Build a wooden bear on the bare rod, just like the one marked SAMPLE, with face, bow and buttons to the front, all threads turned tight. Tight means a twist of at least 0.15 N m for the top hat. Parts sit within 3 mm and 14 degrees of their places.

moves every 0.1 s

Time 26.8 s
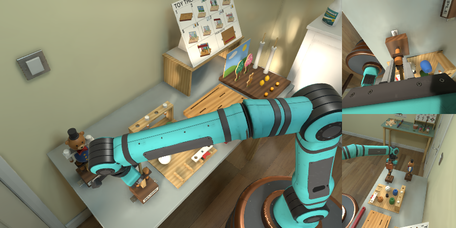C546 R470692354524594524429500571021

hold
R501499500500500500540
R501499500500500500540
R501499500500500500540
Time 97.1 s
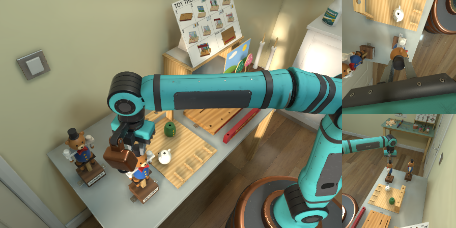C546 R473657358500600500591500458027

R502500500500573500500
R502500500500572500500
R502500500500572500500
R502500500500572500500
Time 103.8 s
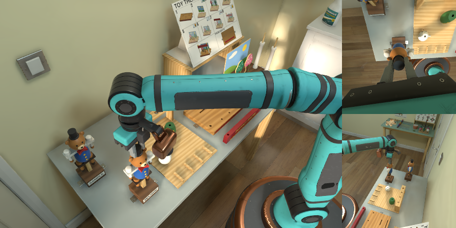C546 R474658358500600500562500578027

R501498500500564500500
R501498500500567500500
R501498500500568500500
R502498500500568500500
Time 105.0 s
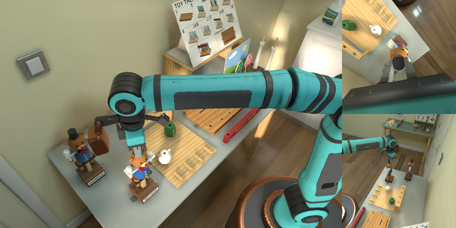C546 R474658358500600499515499401027

R502498500501568500500
R502498500501568500500
R501498499501568500500
R501498499500568500500
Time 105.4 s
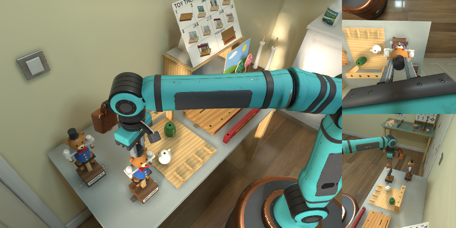C546 R474658358500600500449500414027

R501498499500569500500
R501498500500569500500
R502498500500568500500
R502498500500568500500
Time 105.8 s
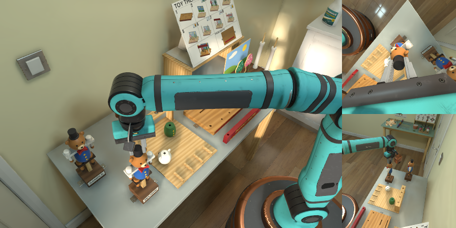C546 R474658358500600500401500485027

R502498500500568500500
R501498500500568500500
R501498500500568500500
R501498500500568500500
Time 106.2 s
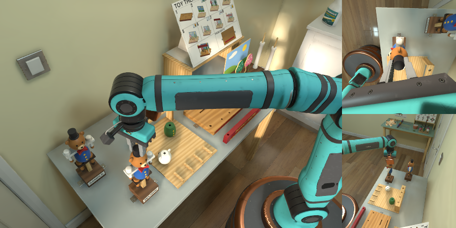C546 R474658358499600500419500559027

R501498499500569500500
R501498499500557500500
R501498500499536500500
hold
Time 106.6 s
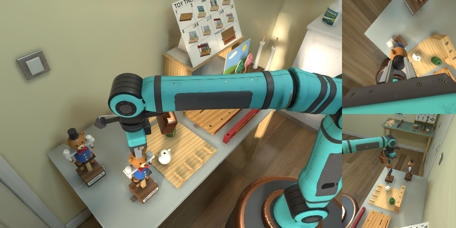C546 R474658358500600501473499596027

hold
R502498500500501500500
hold
hold
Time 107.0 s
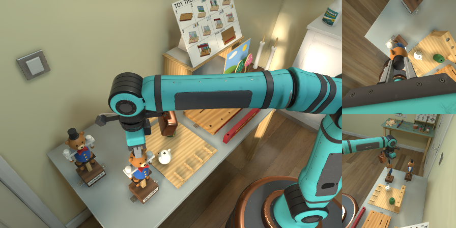C546 R474658358500600500477500597027

R502499499500492500510
R501499499500482500509
R501499499500463500500
R501499500500446500500
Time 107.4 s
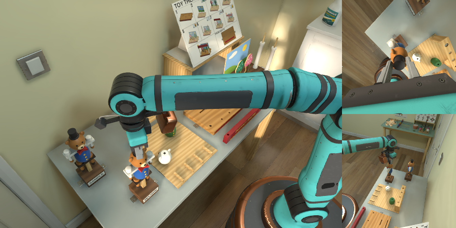C546 R474658358500600500466500594036

R501499500500434500500
R502498500500430500500
R502498500500429501500
R502498500500429501500
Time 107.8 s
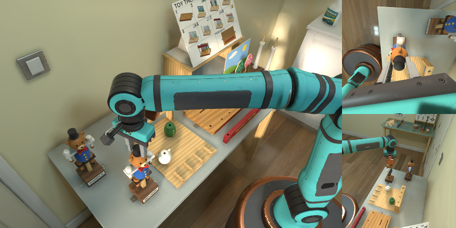C546 R474658358500600499408500539036

R502499500500428501500
R501499500501428501500
R501499500501428501500
R501498500501428501500
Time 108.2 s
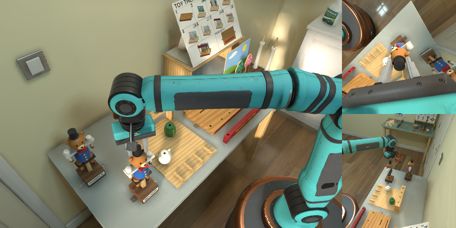C546 R474658358500600500409500458036

R502498500500428500500
R502498500500428500500
R502499500500429500500
R501499500500429500500
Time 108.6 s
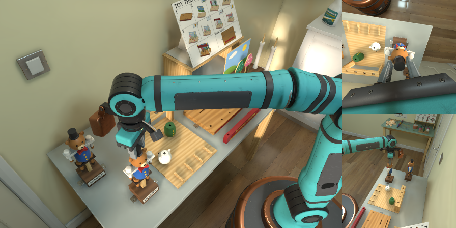C546 R474658358500600500469500405036

R501499499500429500500
R501498500500428500500
R501498500500428500500
R502498500500428500500
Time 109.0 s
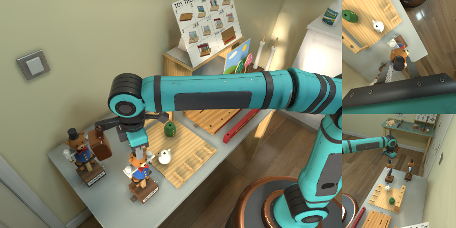C546 R474658358500600500549500413036

R502499500500428500500
R502499500499428500500
R501499500499429500500
R501498500500429500500
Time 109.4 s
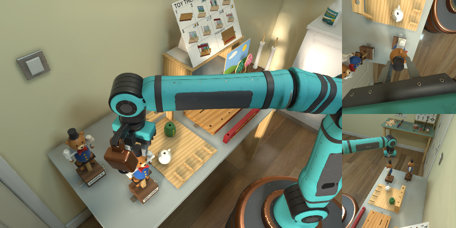C546 R474658358500600500597500476036

R501498499500429500500
R501498499500428500500
R501499500500428500500
R501499500500432500500
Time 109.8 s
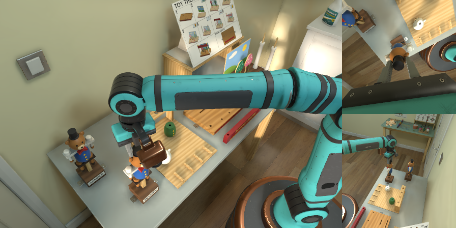C546 R474658358500600500583501555036

R502499500501451500500
hold
hold
R501498500500498500500
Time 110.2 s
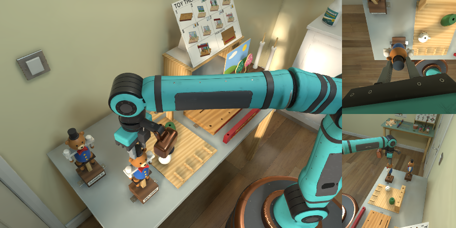C546 R474658358500600500553500585036

hold
hold
hold
R502499500500501500464
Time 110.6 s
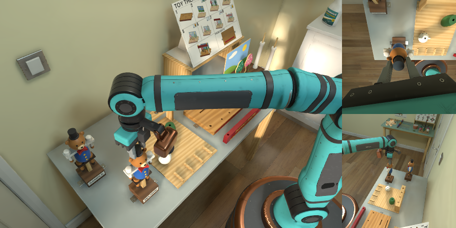C546 R474658358500600500552500585036

hold
hold
hold
R501499499500511500500
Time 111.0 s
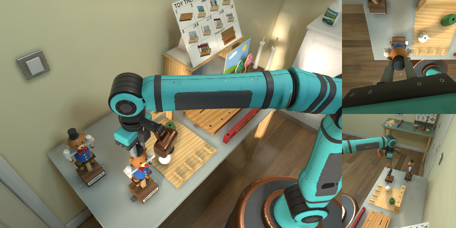C546 R474658358500600500553500585027

R501499499500532500500
R501499499500552500500
R501499500500564500500
R502499500500567500500
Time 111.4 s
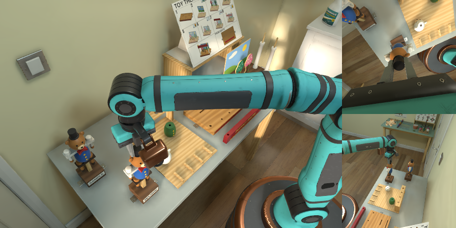C546 R474658358500600500590500543027

R502499500500568500500
R502499500500568500500
R502498500500568500500
R502498500500568500500
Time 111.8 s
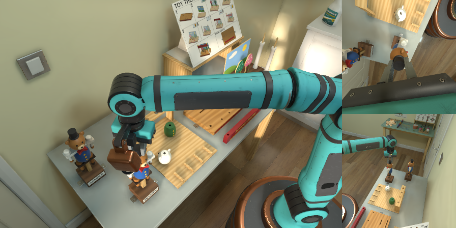C546 R474658358500600500594500467027

R502498500500569500500
R502498500500569501500
R501498500500569501500
R501498500500568500500
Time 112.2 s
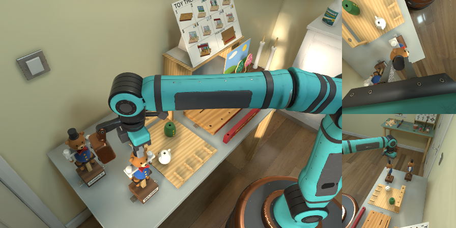C546 R474658358500600500552500414027

R501498500500568500500
R501498500500568500500
R502498500501568500500
R502498500501568500500
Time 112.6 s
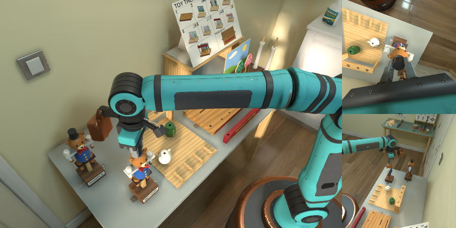C546 R474658358500600499476499403027

R502498499501568500500
R502498499500568500500
R501498500500568500500
R501498500500569500500
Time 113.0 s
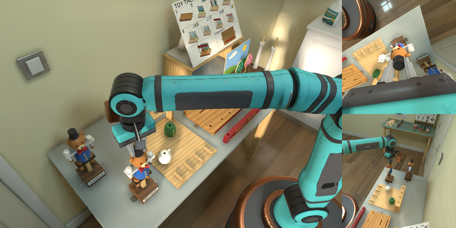C546 R474658358500600500410500456027

R501498500500569500500
R501498500500569500500
R502498500500568500500
R502498500500568500500
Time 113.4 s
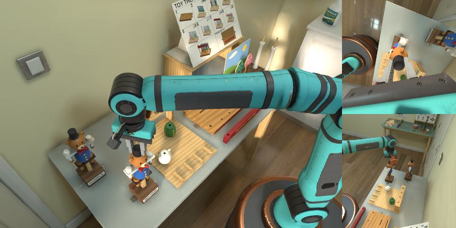C546 R474658358499600500406500533027

R502498499500568500500
R501498499500568500500
R501498500499568500500
R501498500499557500500
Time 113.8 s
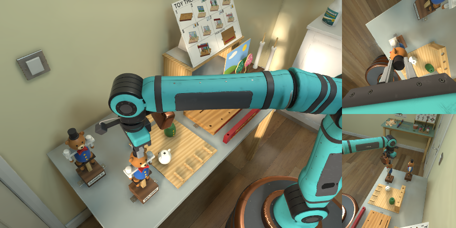C546 R474658358500600500456500590027

R501498500499536500500
hold
hold
hold
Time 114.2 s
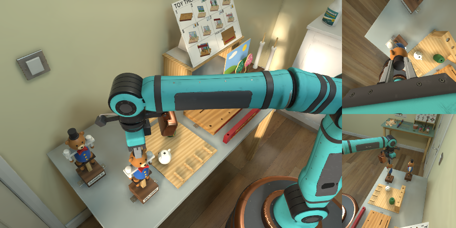C546 R474658358500600500477500597027

hold
R502499500500492500510
R502499500500482500509
R502499500500463500500
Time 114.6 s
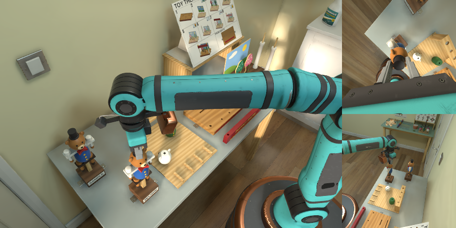C546 R474658358500600500466500594036

R501499500500446500500
R501499500500434500500
R501499500500429500500
R502498500500428501500
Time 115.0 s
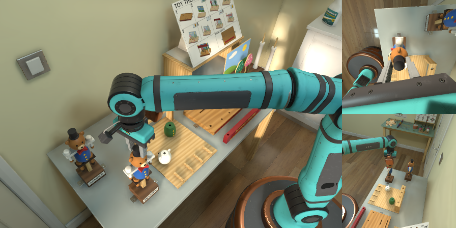C546 R474658358500600500412501547036

R502498499500428501500
R502498499500428501500
R501499499501428501500
R501499500501428501500
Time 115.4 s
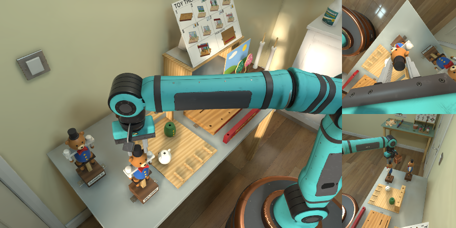C546 R474658358500600500403500477036

R501499500500428501500
R502498500500427500500
R502498500500427500500
R502498500500427500500
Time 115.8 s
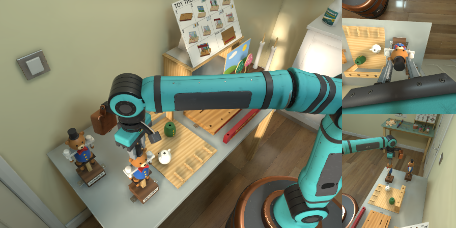C546 R474658358500600500452500412036

R501498500500428500500
R501499500500428500500
R501499500500428500500
R502499500500428500500
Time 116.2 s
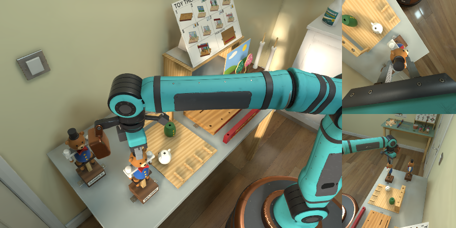C546 R474658358500600500542500409036

R502498500499428500500
R501498500499428500500
R501499500500428500500
R501499500500428500500
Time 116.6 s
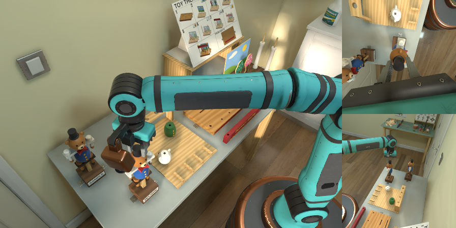C546 R474658358500600500592500460036

R502499500500431500500
R501498500500450500500
hold
hold
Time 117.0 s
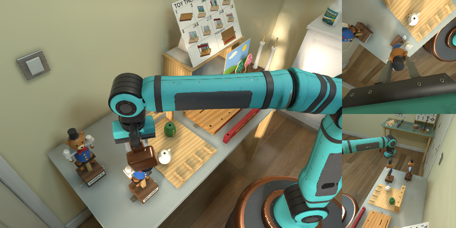C546 R474658358500600500598500522036

hold
hold
R502499500500500500464
hold
hold
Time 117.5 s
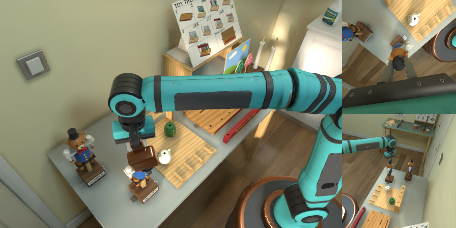C546 R474658358500600500597500523028

hold
R501498500500504500500
R501498499500522500500
R502498499500543500500
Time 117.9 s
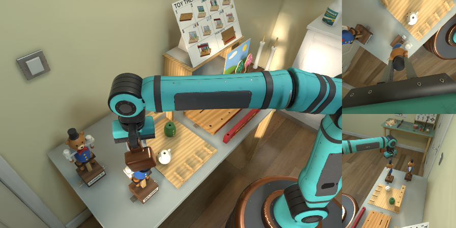C546 R474658358500600500599500511027

R502498499500559500500
R502498500500566500500
R502498500500568500500
R501498500500569501500
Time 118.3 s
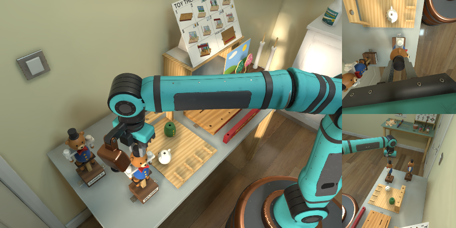C546 R474658358500600500581500441027

R502498500500568501500
R502498500500568501500
R502498500500568500500
R501498500500568500500
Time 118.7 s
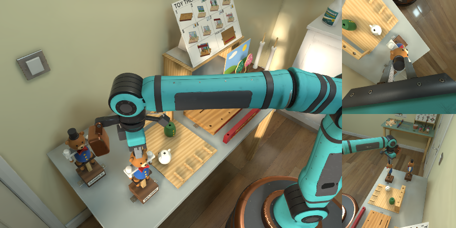C546 R474658358500600500515500401027

R501498500500568500500
R501498500500568500500
R502498500501569500500
R502498500501569500500
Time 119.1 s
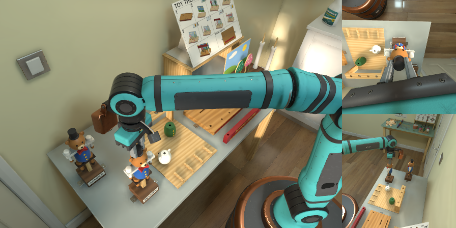C546 R474658358500600500441500419027

R502498499501569500500
R501498499500568500500
R501498500500568500500
R501498500500568500500
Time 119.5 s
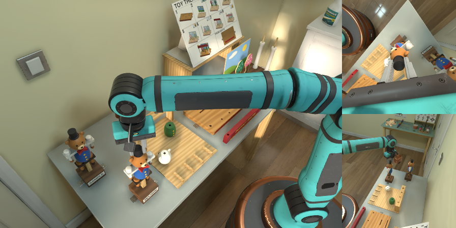C546 R474658358500600500401500485027

R501498500500568500500
R501498500500568500500
R501498500500568500500
R502498500500569500500
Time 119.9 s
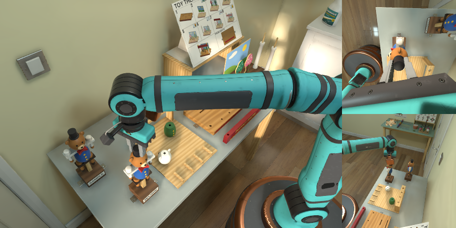C546 R474658358500600500419500559027

R502498500500569500500
R502498500500565500500
R501498500500546500500
R501498500500525500500
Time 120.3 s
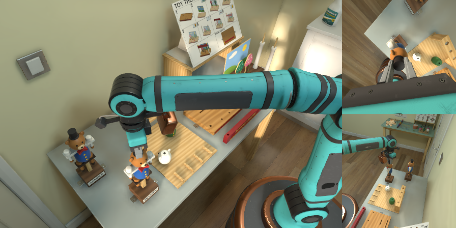C546 R474658358500600500473500596027

hold
hold
hold
hold
R502499499500492500510
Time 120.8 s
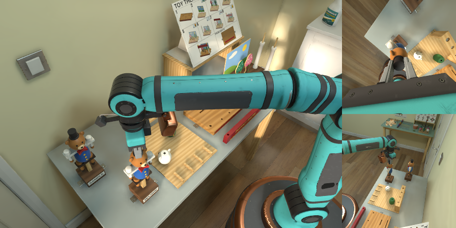C546 R474658358500600500477500597027

R502499499500482500509
R501499500500463500500
R501499500500446500500
R501499500500434500500
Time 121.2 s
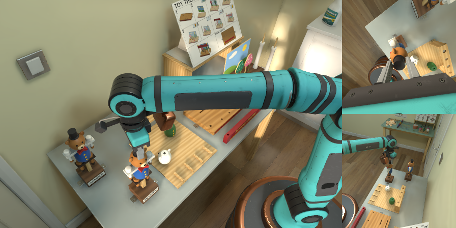C546 R474658358500600500446500584036

R502499500500429500500
R502498500500428500500
R501498500500428501500
R501498499500428501500
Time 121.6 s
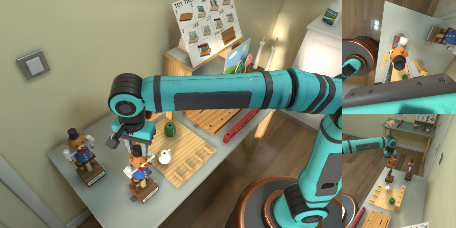C546 R474658358500600500404500528036

R501499499500428501500
R502499500500428500500
R502499500500428500500
R502498500500427501500
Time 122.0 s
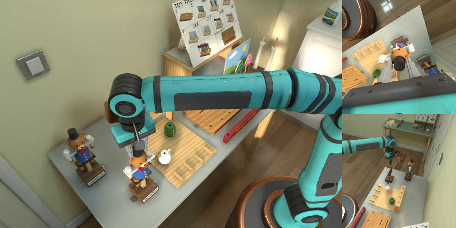C546 R474658358500600500414500448036

R502498500500427501500
R502498500500427501500
R501499500500428500500
R501499500500428500500
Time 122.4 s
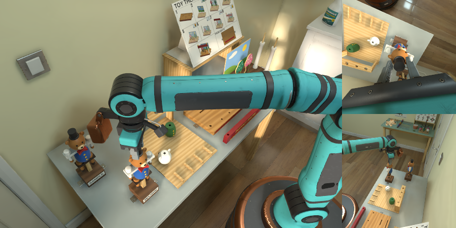C546 R474658358500600500491500400036

R501499500500428500500
R501498500500428500500
R501498500500428500500
R501498500500428500500
